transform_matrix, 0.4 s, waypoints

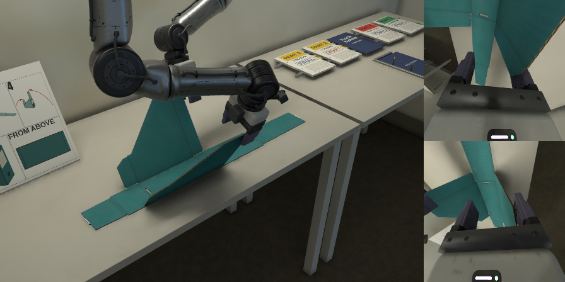R 187 -24 165, -37 7 -93, 91 -18 -37, 70. L -28 17 165, 37 -7 -93, -91 18 -38, 70. Base. Camera 745 -829 781, -52 65 -56, 78 63 0
right matrix: 0.192 0.910 -0.367 0.187 0.981 -0.177 0.074 -0.024 0.002 -0.375 -0.927 0.165; gripper: 0.070
left matrix: -0.193 -0.909 0.369 -0.028 -0.981 0.178 -0.074 0.017 0.001 -0.376 -0.926 0.165; gripper: 0.070
base: 0.000 0.000 0.000

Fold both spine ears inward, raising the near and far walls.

right matrix: 0.192 0.920 -0.341 0.183 0.981 -0.180 0.068 -0.023 0.001 -0.348 -0.938 0.166; gripper: 0.030
left matrix: -0.192 -0.920 0.342 -0.025 -0.981 0.180 -0.066 0.017 -0.001 -0.349 -0.937 0.165; gripper: 0.030
